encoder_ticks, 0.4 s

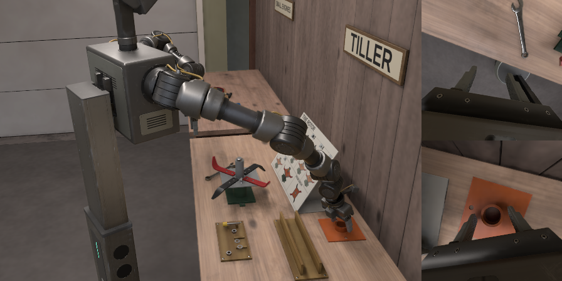R joints 65 41 -123 49 -19 4 -65, 609 -512 848, 37 -1 -93, -2 -100 0, 68. L joints 90 37 -118 114 -64 -11 -36, 440 260 1021, 0 0 -100, -35 -93 0, 64. Torso joints 939. Base. Camera -485 -1333 1808, 49 77 -42, 83 -55 -4
2786,2512,654,2606,1835,2099,1306,68,3071,2464,710,3347,1314,1924,1642,64,939,0,0,2048

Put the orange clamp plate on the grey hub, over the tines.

2773,2501,655,2580,1841,2109,1305,38,3071,2464,710,3346,1314,1924,1642,64,939,0,0,2048
